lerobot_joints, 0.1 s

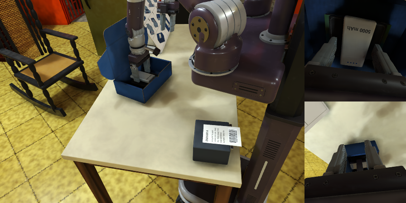R joints 10 34 15 104 20 31 -118, 439 -217 181, 0 18 -98, -100 0 0, 40. L joints -23 54 21 84 0 21 22, 451 22 54, 1 0 -100, 2 100 0, 76. Torso joints 774. Base. Camera -104 690 634, 46 -60 -66, -84 -53 -11
{"right_j1.pos": 10.2, "right_j2.pos": 33.8, "right_j3.pos": 15.0, "right_j4.pos": 104.3, "right_j5.pos": 20.5, "right_j6.pos": 30.6, "right_j7.pos": -118.2, "right_grip.pos": 43, "left_j1.pos": -23.1, "left_j2.pos": 53.9, "left_j3.pos": 21.2, "left_j4.pos": 83.7, "left_j5.pos": 0.1, "left_j6.pos": 20.6, "left_j7.pos": 21.9, "left_grip.pos": 81, "t1.pos": 773.8, "forward.pos": 0.0, "left.pos": 0.0, "turn_left.pos": 0.0}

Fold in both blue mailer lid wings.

{"right_j1.pos": 9.0, "right_j2.pos": 39.3, "right_j3.pos": 12.0, "right_j4.pos": 95.3, "right_j5.pos": 24.1, "right_j6.pos": 38.3, "right_j7.pos": -118.1, "right_grip.pos": 43, "left_j1.pos": -22.5, "left_j2.pos": 49.9, "left_j3.pos": 21.1, "left_j4.pos": 86.4, "left_j5.pos": -0.2, "left_j6.pos": 21.8, "left_j7.pos": 21.6, "left_grip.pos": 81, "t1.pos": 773.8, "forward.pos": 0.0, "left.pos": 0.0, "turn_left.pos": 0.0}
